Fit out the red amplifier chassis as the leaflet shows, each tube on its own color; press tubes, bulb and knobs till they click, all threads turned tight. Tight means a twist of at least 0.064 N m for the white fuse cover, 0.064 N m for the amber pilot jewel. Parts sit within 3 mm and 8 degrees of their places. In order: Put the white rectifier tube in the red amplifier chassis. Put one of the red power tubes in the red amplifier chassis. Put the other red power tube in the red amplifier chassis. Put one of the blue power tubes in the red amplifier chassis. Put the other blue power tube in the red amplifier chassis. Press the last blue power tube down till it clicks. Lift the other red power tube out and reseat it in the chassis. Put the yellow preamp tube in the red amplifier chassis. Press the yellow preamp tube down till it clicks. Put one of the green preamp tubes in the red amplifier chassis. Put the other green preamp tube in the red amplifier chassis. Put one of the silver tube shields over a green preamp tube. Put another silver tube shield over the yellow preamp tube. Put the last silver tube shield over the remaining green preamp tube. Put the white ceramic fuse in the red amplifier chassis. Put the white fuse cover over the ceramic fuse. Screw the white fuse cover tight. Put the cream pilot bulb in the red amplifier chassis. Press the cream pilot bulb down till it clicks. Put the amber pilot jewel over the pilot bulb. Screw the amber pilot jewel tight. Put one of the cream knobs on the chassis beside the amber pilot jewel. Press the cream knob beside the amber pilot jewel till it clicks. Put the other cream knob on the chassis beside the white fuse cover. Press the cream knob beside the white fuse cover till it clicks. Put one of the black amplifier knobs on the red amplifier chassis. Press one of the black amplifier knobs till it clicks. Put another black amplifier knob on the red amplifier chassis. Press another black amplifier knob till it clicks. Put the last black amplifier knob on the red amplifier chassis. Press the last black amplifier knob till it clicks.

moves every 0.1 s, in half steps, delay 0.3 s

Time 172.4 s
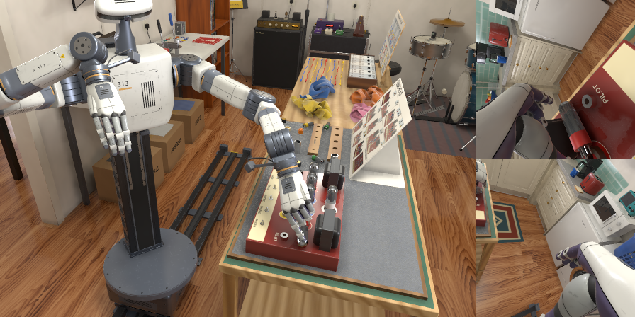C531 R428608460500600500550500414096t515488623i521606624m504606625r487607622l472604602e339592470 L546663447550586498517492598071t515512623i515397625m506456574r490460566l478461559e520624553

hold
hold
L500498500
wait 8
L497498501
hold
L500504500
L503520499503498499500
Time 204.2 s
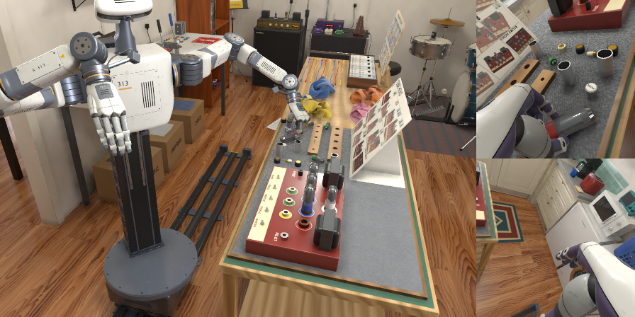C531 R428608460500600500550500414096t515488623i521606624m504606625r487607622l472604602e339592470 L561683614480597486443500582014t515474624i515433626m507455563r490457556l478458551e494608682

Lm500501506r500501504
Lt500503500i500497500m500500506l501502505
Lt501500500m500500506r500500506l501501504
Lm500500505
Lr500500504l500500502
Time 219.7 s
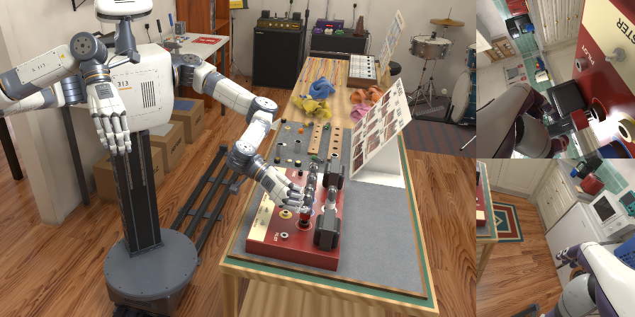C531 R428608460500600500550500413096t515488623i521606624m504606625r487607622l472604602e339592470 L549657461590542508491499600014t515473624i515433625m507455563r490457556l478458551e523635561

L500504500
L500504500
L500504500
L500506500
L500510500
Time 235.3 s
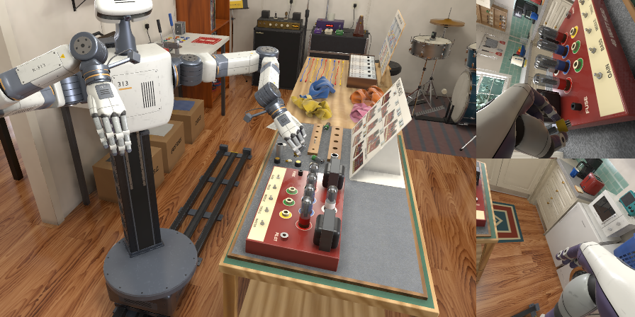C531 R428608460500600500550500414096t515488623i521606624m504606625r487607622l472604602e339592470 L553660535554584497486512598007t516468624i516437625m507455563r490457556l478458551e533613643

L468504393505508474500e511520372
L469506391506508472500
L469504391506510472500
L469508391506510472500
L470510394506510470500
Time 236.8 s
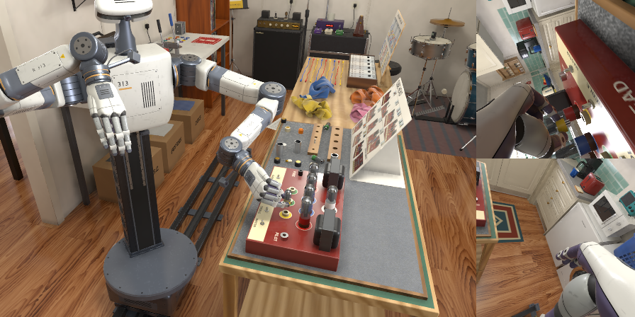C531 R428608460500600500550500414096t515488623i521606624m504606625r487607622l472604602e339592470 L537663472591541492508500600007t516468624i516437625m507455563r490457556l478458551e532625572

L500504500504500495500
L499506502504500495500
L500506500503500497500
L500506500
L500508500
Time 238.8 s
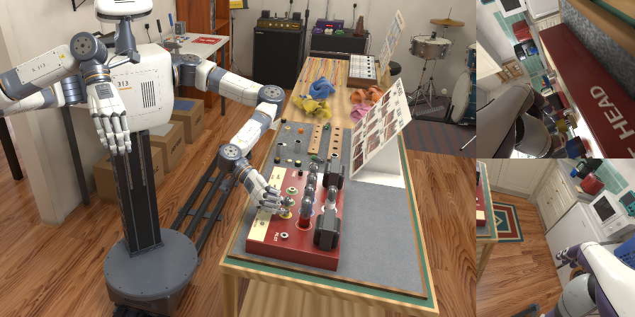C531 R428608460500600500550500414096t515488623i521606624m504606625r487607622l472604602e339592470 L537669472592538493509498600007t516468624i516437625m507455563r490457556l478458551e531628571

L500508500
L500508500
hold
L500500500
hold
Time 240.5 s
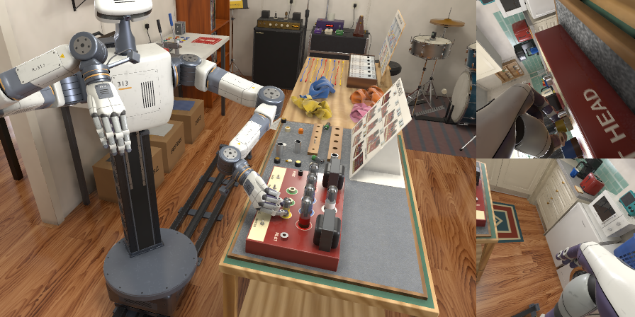C531 R428608460500600500550500414096t515488623i521606624m504606625r487607622l472604602e339592470 L537671472592538492509498600005t514466624i515438625m507455564r490457557l479459552e531630571

L503522499
L503526499
L503528499
L503530499t509462480i508538479
L503532499
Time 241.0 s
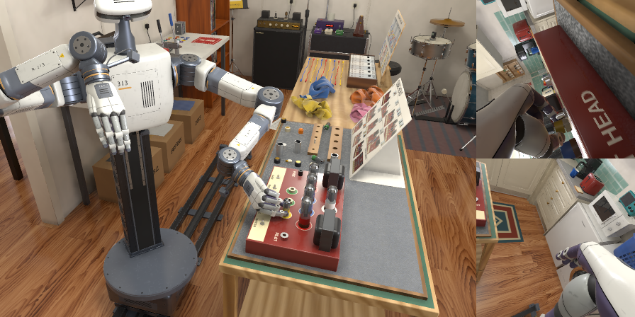C531 R427607460500600500550500414096t515488623i521606624m504606625r487607622l472604602e339592470 L536671472593537492509499600005t511466624i515438625m507455563r490457556l478458551e530630571

L503534499
L503534499
L503536499
L504538499
L504506495502500501500
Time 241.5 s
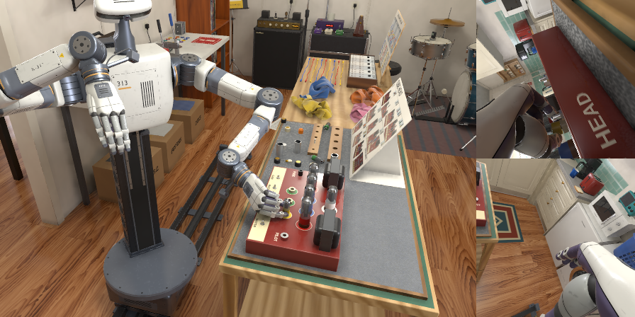C531 R427607460500600500550500414096t515488623i521606624m504606625r487607622l472604602e339592470 L536673472593537492509500600004t506466623i515438625m507455563r489457556l478458551e530631571

L505504498504500501500
hold
hold
Lt514462481i507535480
hold
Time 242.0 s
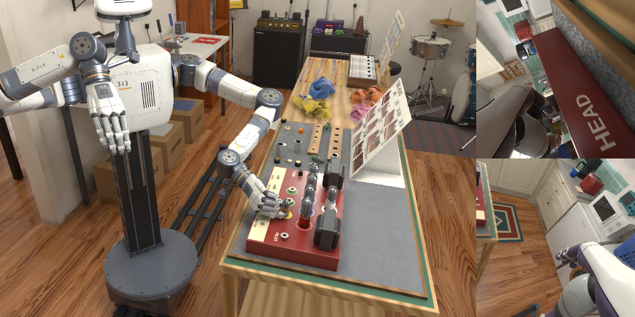C531 R428608460500600500550500413096t515488623i521606624m504606625r487607622l472604602e339592470 L536673472593537492509500600004t505466623i516439625m507455563r489457556l478458551e530632571

L503502499500500500500
L503502499
hold
hold
hold
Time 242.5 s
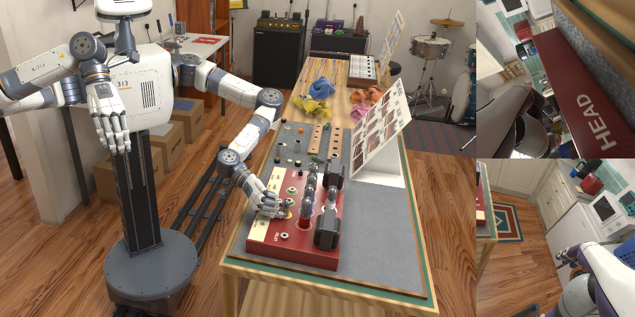C531 R428608460500600500550500414096t515488623i521606624m504606625r487607622l472604602e339592470 L536672472593537492509500600004t505466623i516439625m507455563r489457556l478458551e530632571

L501500498500500500500
hold
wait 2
L503504499502500501500t508475491i504523490
L504508499504500501500t501496499i500504499
L506508500506500502500t501502500i501498500
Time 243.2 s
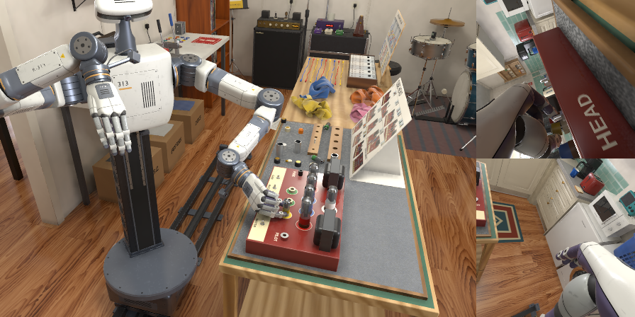C531 R428608460500600500550500414096t515488623i521606624m504606625r487607622l472604602e339592470 L536672472593537492509500600004t505466623i516439625m507455563r489457556l478458551e530632571

Lt501503500i501496500
Lt503508500i501493500m500500502r500501501l500501501
L502504501t507508501i500492501m500501506r500501502
Lt508505501i499496501m500502507r500502506l501502505
Lt506500501m500501507r500501504l501501503
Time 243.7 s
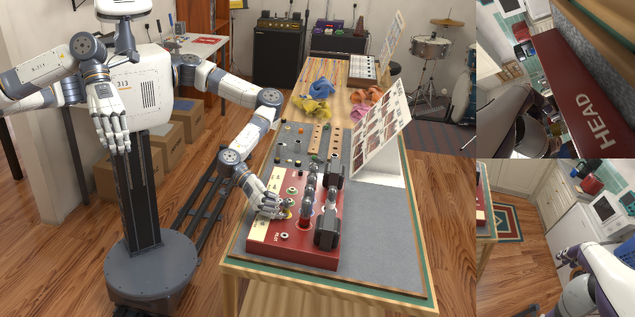C531 R428608460500600500550500413096t515488623i521606624m504606625r487607622l472604602e339592470 L536673472592538492509498600009t505470623i516436625m507455563r489457556l478458551e530631571

Li499500500m500500505l501501505
Lt502499500i500501499m499499504r500500502l500501504
Ll500501504
Li500501500m500500501r500500502
Lr500500502
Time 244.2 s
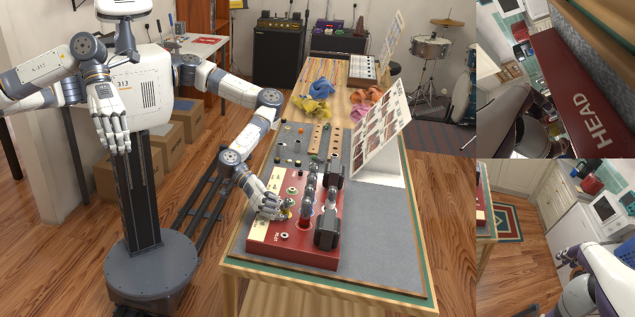C531 R428608460500600500550500414096t515488623i521606624m504606625r487607622l472604602e339592470 L536674472592538493509498600018t513476624i515430626m507457572r490459561l478460555e530632571

Lr500500502
Lr500500502
Ll501500500
L498490499
L498464499
L500438500
L502416501497496501500
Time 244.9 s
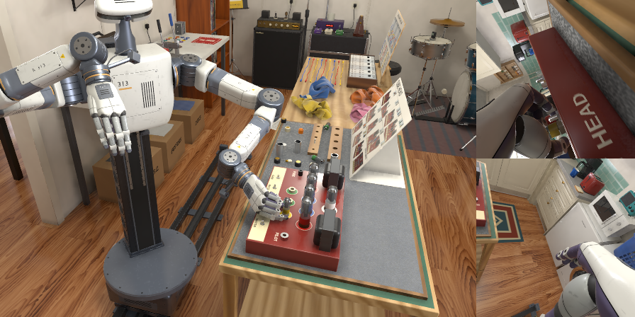C531 R428608460500600500550500414096t515488623i521606624m504606625r487607622l472604602e339592470 L537674472592538493509498600017t515475624i515431625m506457574r490459565l479461560e530631571

L500416500495492507500e506460496
L501438498490482516500
L501464496486476521500
L503480497483472524500
L503484497483472524500
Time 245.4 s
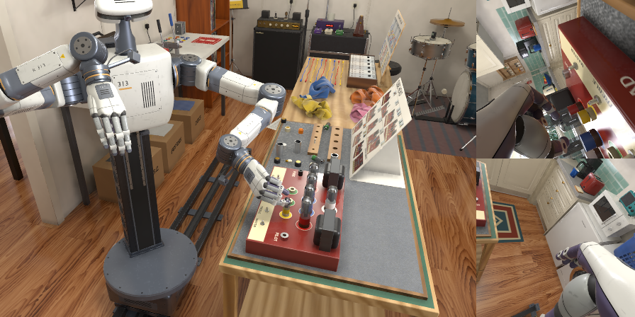C531 R428608460500600500550500414096t515488623i521606624m504606625r487607622l472604602e339592470 L536658472592540494507500600017t515476624i515431625m506457574r490459566l479461560e532625571

L503488497483472524500
L503488497483472524500
L504490499482470521500
L504490499484470522500
L505492498483472524500
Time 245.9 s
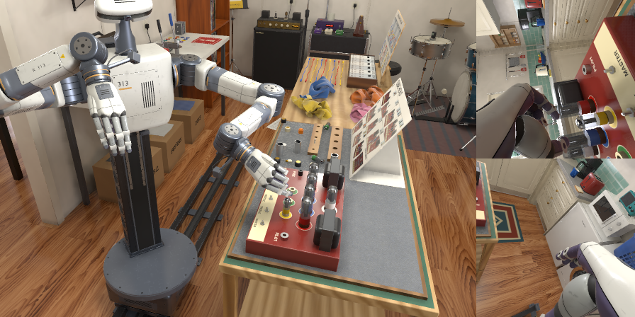C531 R428608460500600500550500414096t515488623i521606624m504606625r487607622l472604602e339592470 L537653472582557507483512598017t515476624i515431625m506457574r490459566l479461560e530625567

L503492497483472524500
L504494499483472524500e492500487
L504494499483472524500
L506496500481472523500
R500500500 L504498499483472524500
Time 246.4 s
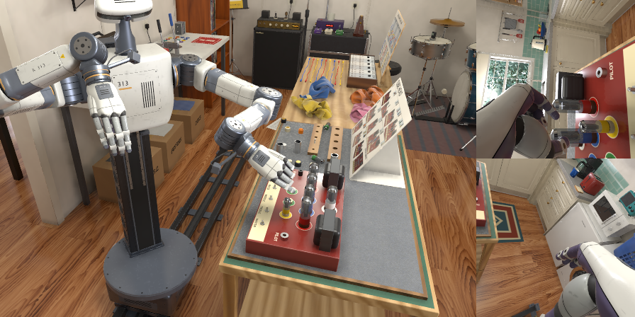C531 R428608460500600500550500414096t515488623i521606624m504606625r487607622l472604602e339592470 L537651472565574516456520587017t515476624i515431625m506457574r490459566l479461560e527626562

L504498499484472522500
L504498499484472522500
L506500502483472524500
L506502502483472524500
L506502502483472524500
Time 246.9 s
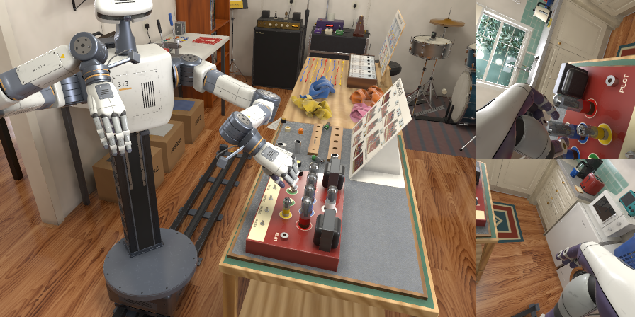C531 R428608460500600500550500414096t515488623i521606624m504606625r487607622l472604602e339592470 L538651472544588517432520570017t515476624i515431625m506457574r490459566l479461560e525627559

L504504501483472524500
L506506500483472524500
L506508502484472522500e498504499
L506510502484474520500
L506512502485478518500
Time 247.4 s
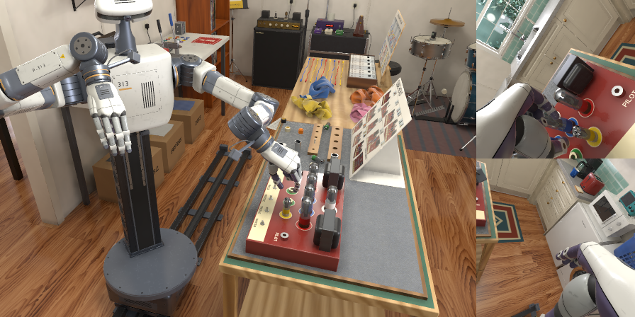C531 R428608460500600500550500414096t515488623i521606624m504606625r487607622l472604602e339592470 L538652472520597511413513549017t515476624i515431625m506457574r490459566l479461560e523629558

L504512501488484515500
L502508501494488511500
L500504500
hold
L500500500
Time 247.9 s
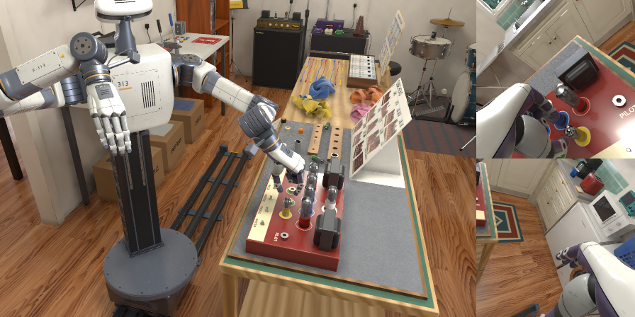C531 R428608460500600500550500414096t515488623i521606624m504606625r487607622l472604602e339592470 L538654472502600501404502529017t515476624i515431625m506457574r490459566l479461560e522632558

hold
L500500500
L500514500498500499500
L501532498
L503542499
L503540499
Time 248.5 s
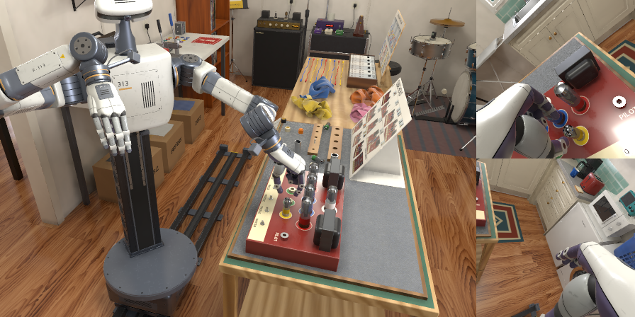C531 R428608460500600500550500414096t515488623i521606624m504606625r487607622l472604602e339592470 L538655472500600500403500526017t515476624i515431625m506457574r490459566l479461560e522632558

L500528500
hold
hold
hold
Lt500496500i499505500
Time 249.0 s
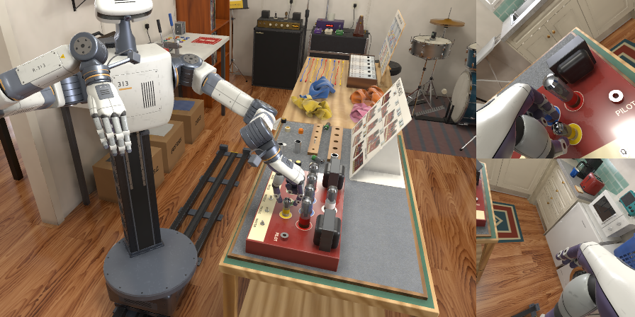C531 R428608459500600500550500414096t515488623i521606624m504606625r487607622l472604602e339592470 L539663472500600499403500526017t515476624i515431625m506457574r490459566l479461560e522636559

hold
Lt500496500i500505500
Lt500496500i501506500
Li501506500
Lt500499500i500504500
Lt501488497i502512496m500500499l500500499
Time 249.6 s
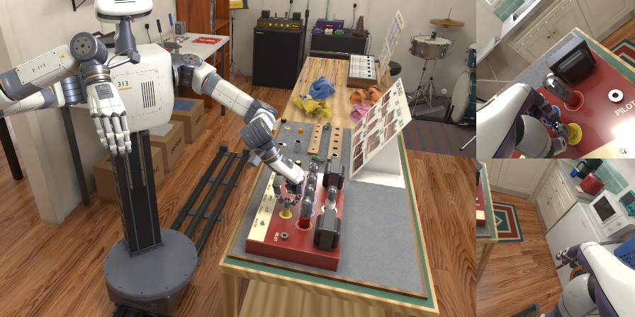C531 R428608460500600500550500414096t515488623i521606624m504606625r487607622l472604602e339592470 L539663472500600499403500526011t515472624i515435626m507457574r490459566l479461560e522636559

Lt503473490i505526488m500500497r500500497l500500498
Lt505460480i508537478l501500497
Lm500500497r500500497
L500502500t506460480i508537479m500500497r500500497l501499497
L500504500m500500497
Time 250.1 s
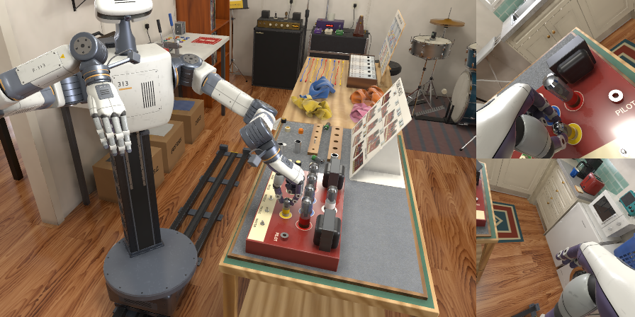C531 R428608460500600500550500414096t515488623i521606624m504606625r487607622l472604602e339592470 L539663472500600499403500526006t515470624i516441625m507457573r490459565l479461559e522636559

L500508500i508537478m500500497r500500497l500500498
L500510500m500500497r500499497l500500498
L500514500
L501516498m500500497r500499498l500499498
L501520498
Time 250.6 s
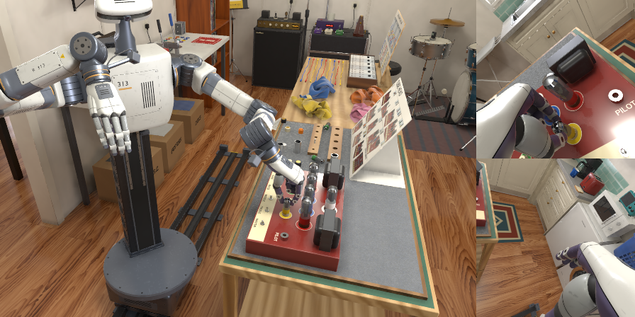C531 R428608460500600500550500414096t515488623i521606624m504606625r487607622l472604602e339592470 L539663472500600499403500526005t515468624i516440625m507456568r490459560l479460554e522637560

L501524498
L502526501m500499498r500499498l500499499
L502528501
L501530498
L501534498
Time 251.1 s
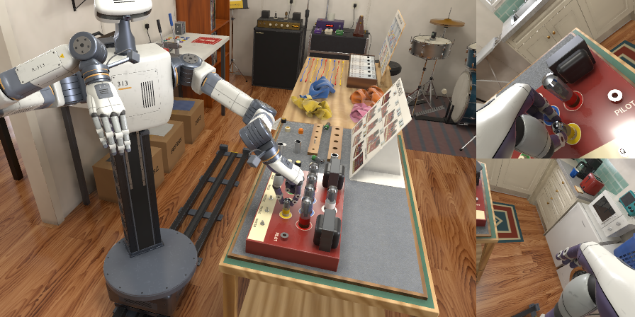C531 R427608460500600500550500414096t515488623i521606624m504606625r487607622l472604602e339592470 L538664472501600498403501526005t515468624i516440625m507456564r490458557l478460552e522637560

L501538498
L503540499504500501500
L504506495500500500500
L503506497504500501500
hold
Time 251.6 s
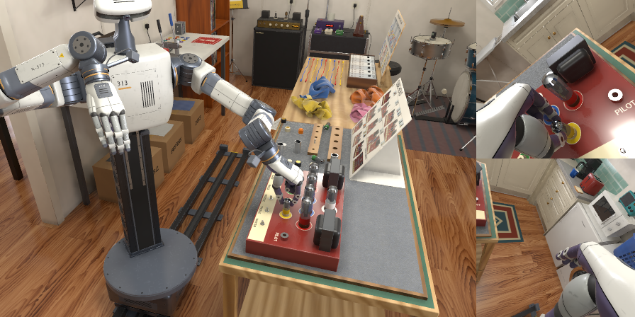C531 R427607460500600500550500414096t515488623i521606624m504606625r487607622l472604602e339592470 L538664472501600498403502526005t514468623i516440625m507455563r490458556l478459551e522638560

hold
L503508497500500500500
hold
L503502499
hold
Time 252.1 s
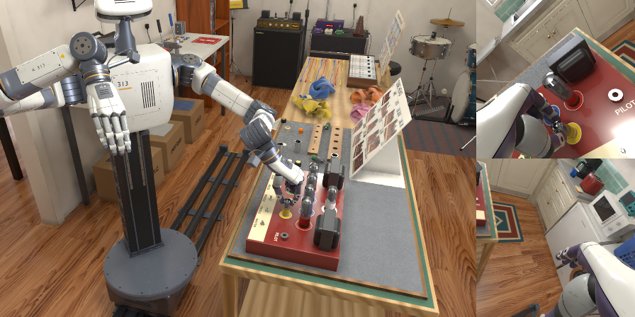C531 R427608460500600500550500413096t515488623i521606624m504606625r487607622l472604602e339592470 L538664472501600499403501526005t514468624i516440625m507455562r490458556l478459551e522637560

hold
hold
hold
L501500498
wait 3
L501502498t503473489i505527488
L501506498t501493498i501507498
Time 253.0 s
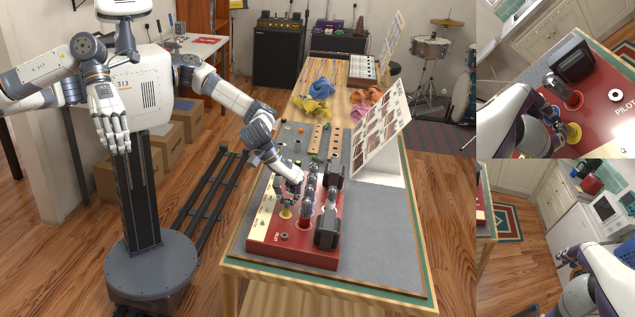C531 R428608460500600500550500414096t515488623i521606624m504606625r487607622l472604602e339592470 L538664472501600499403501526006t514468624i516440625m507455562r490458556l478459551e522637560

L503508499502500501500t500501500i500499500
Lt500503500i499497500
Lt501506500i500494500m500500501r500500501l500500501
Lt501518500i500480500m500501505r500500503l500500503
Lt501526500i500475500m500501504r500501503l500501503
Lt500518500m500501507r500502506l501502505
Lm499500506r500500504l501501503
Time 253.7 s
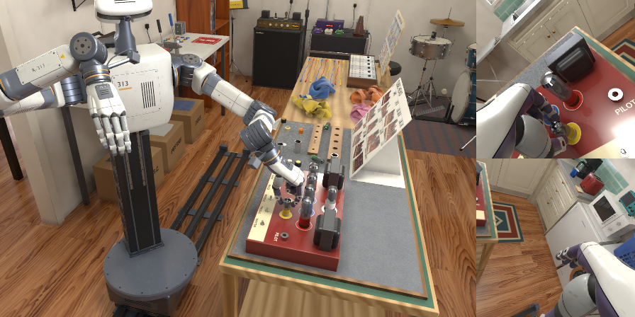C531 R428608459500600500550500414096t515488623i521606624m504606625r487607622l472604602e339592470 L539665472500600500403501526015t515474624i515434625m507455563r490458556l478459552e521637559

Lt500501500m499500506r500500504l500500503
Ll500500502
Lm500500502r500500502
Lr500500502l501500501
Ll501500501
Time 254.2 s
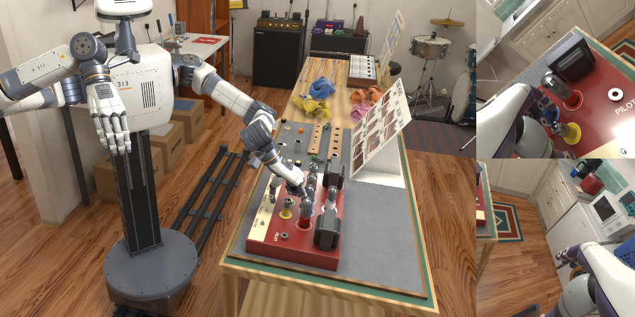C531 R428608460500600500550500414096t515488623i521606624m504606625r487607622l472604602e339592470 L539665472500600500403501526047t515495624i515411625m506457573r490459563l478460557e521637559

Lr500501501
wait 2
L500498500
L500490500
L498468499
L498442499
L500414500
L502404507500496500500
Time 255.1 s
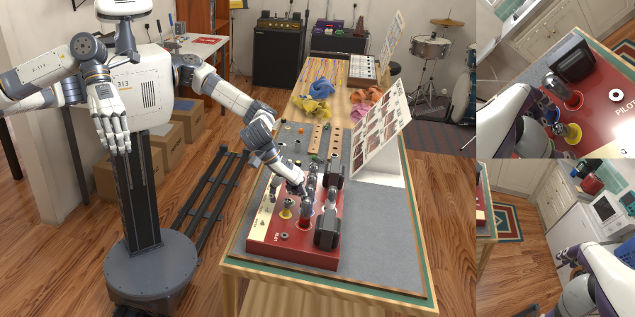C531 R428608460500600500550500414096t515488623i521606624m504606625r487607622l472604602e339592470 L539662472500600500403501526047t515495624i515411625m506457574r490460566l479460559e521636559

L509418529500488500500
L521444554500478500500
L534468582500472500500e533492546
L541484600500470500500e549476571
L543492607502472501500e558456593
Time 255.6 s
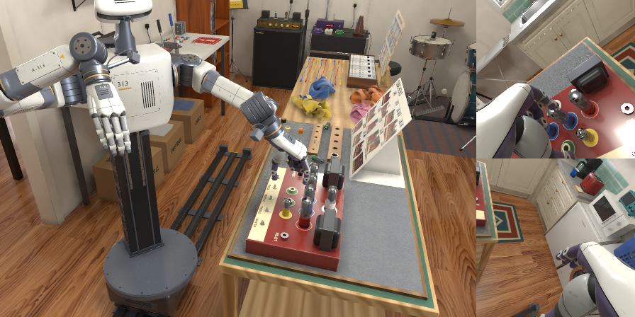C531 R428608459500600500550500414096t515488623i521606624m504606625r487607622l472604602e339592470 L540644475501600499402501521047t515495624i515411625m506457574r490460566l479460559e522629557

L543496611502472501500e557440603
L540500610502474501500e546444603
L540502608502476501500e535454599
L541502606502476501500e525468596
L543502607502476501500e519474596
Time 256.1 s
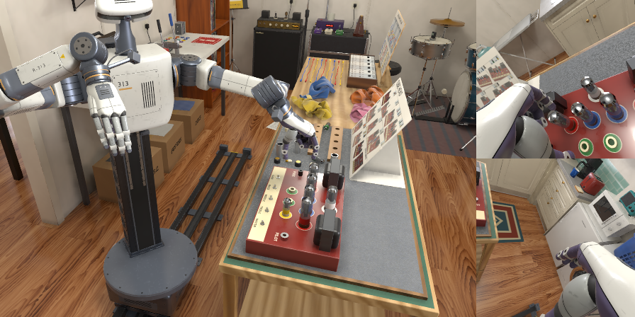C531 R428608460500600500550500414096t515488623i521606624m504606625r487607622l472604602e339592470 L550640501501600499400501496047t515495624i515411625m506457574r490460566l479460559e534621575

L542504608500476500500e513478594
L541504606500478500500e508486592
L541504606502478501500e502492590
L541506606502476501500e497498586
L541508606502476501500e493500587
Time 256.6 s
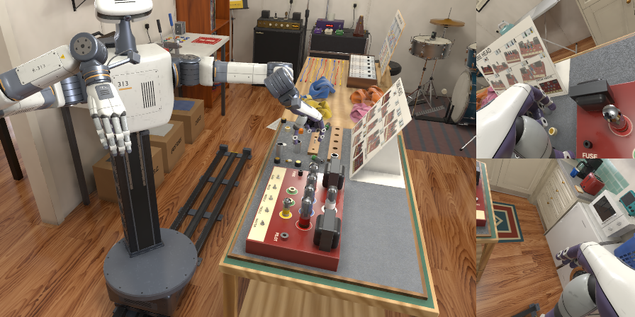C531 R428608460500600500550500414096t515488623i521606624m504606625r487607622l472604602e339592470 L560641528502600500403502476047t515495624i515411625m506457574r490460566l479460559e540612600

L541510606500478500500e487500585
L541510606500478500500e483498583
L542512608500478500500
L541514606503478499500
L541514606503478499500
